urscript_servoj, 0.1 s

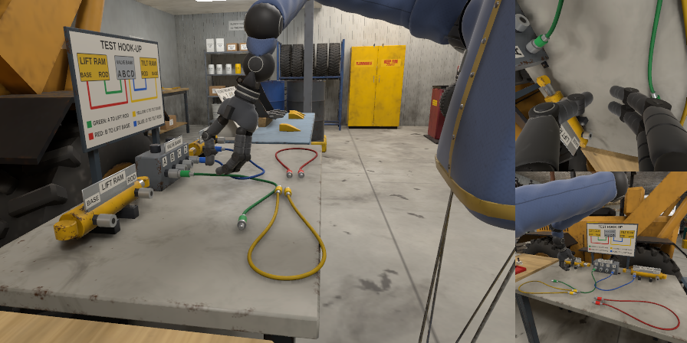R joints 114 31 -118 128 -61 -17 21, 688 -70 127, 40 10 -91, -88 32 -35, 27, tips 0 -25 176, 15 24 178, -15 24 178. Torso joints 680. Base. Camera 331 758 354, 28 -92 -27, -96 -28 -2
servoj([1.9961, 0.5332, -2.0679, 2.2370, -1.0608, -0.3005, 0.3626])
rq_move(210)
set_thumb([0.000, -0.025, 0.176])
set_index([0.015, 0.024, 0.178])
set_middle([-0.015, 0.024, 0.178])
set_torso([0.680])
set_base([0.000, 0.000, 0.0000])

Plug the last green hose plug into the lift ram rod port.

servoj([2.0053, 0.4677, -2.0518, 2.1958, -1.0694, -0.1100, 0.1549])
set_thumb([0.000, -0.026, 0.176])
set_index([0.015, 0.023, 0.178])
set_middle([-0.015, 0.023, 0.178])
set_base([0.000, 0.000, 0.0002])
